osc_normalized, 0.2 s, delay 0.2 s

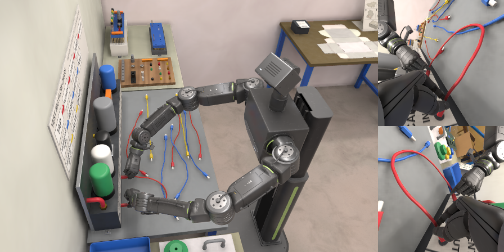R 674 -17 65, 48 0 -88, -3 100 -2, 0, tips 13 32 105, 14 47 105, 6 38 52, -8 36 47, -19 35 43. L 674 134 64, 51 -4 -86, 9 100 1, 0, tips 12 -32 105, 14 -46 106, 5 -38 53, -9 -36 47, -18 -35 43. Base. Camera 572 920 1279, -13 -71 -69, -99 14 4

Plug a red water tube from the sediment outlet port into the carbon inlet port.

[0.028, -0.016, -0.004, 0.000, 0.000, 0.000, 0.99, 0.006, 0.025, -0.014, 0.005, -0.025, -0.014, 0.000, 0.000, 0.000, 0.000, 0.000, 0.000, 0.000, 0.000, 0.000, 0.022, 0.013, -0.001, 0.000, 0.000, 0.000, 1.00, 0.000, 0.000, 0.000, 0.000, 0.000, 0.000, 0.000, 0.000, 0.000, 0.000, 0.000, 0.000, 0.000, 0.000, 0.000, -0.002, 0.000, 0.000]
